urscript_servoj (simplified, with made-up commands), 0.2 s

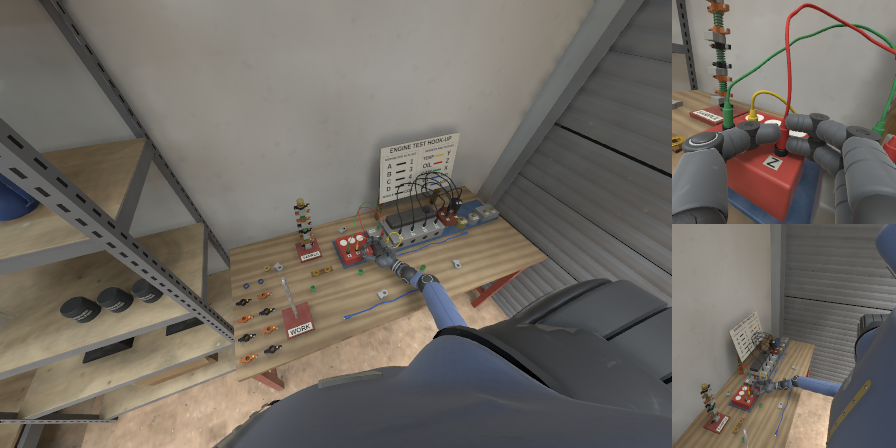R joints -10 19 11 81 -35 22 95, 720 -391 89, 90 43 -4, 43 -90 6, 4, tips 0 -15 158, 15 11 159, -15 13 160. Torso joints 927. Base. Camera 125 -32 1012, 62 -21 -75, -33 -94 0
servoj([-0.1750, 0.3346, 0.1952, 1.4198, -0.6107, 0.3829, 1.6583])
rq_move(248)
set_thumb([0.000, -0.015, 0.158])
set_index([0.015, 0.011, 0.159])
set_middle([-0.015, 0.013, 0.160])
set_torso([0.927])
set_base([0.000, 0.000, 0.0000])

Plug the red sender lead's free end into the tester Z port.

servoj([-0.1757, 0.3333, 0.1963, 1.4222, -0.6114, 0.3798, 1.6608])
rq_move(255)
set_thumb([0.000, -0.001, 0.149])
set_index([0.015, 0.000, 0.153])
set_middle([-0.015, 0.000, 0.153])
set_base([0.000, 0.000, -0.0001])
